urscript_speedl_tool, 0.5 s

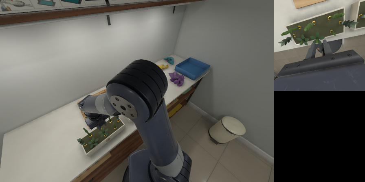R -212 591 267, 1 100 0, 73 -1 69, 28. Base. Camera 774, 0 72 69, 100 0 0

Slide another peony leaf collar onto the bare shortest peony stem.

speedl(in_tool([0.084, 0.190, -0.069, 0.01, 0.00, -0.46]), a=5)
rq_move(191)
set_base([0.000, 0.000, 0.000])
